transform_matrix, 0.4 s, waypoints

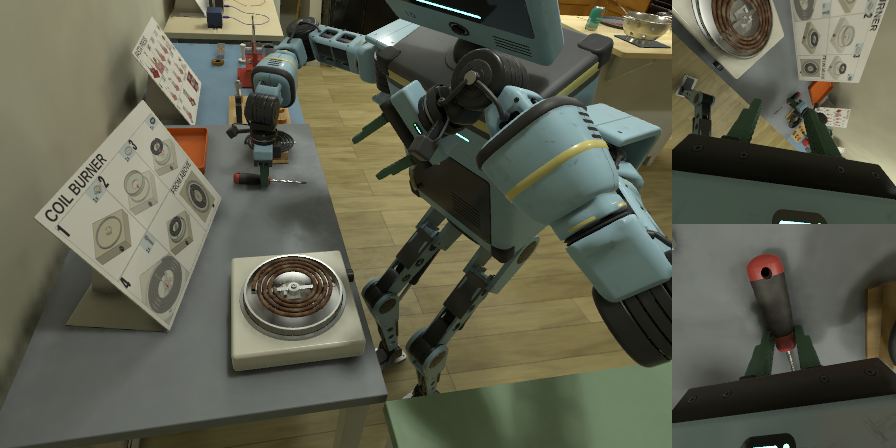R 355 -390 17, 1 1 -100, -47 -88 -1, 28. L 378 72 349, 27 -61 -74, 31 -68 67, 57. Base. Camera 762 506 681, -46 -61 -64, -84 54 8
right matrix: 0.881 -0.474 0.008 0.355 -0.474 -0.881 0.006 -0.390 0.004 -0.009 -1.000 0.017; gripper: 0.028
left matrix: 0.912 0.306 0.272 0.378 0.410 -0.679 -0.610 0.072 -0.002 0.667 -0.745 0.349; gripper: 0.057
base: 0.000 0.000 0.000

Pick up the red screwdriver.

right matrix: 0.879 -0.476 0.011 0.355 -0.476 -0.879 0.005 -0.390 0.007 -0.010 -1.000 0.025; gripper: 0.000
left matrix: 0.912 0.307 0.272 0.379 0.410 -0.679 -0.610 0.071 -0.003 0.667 -0.745 0.348
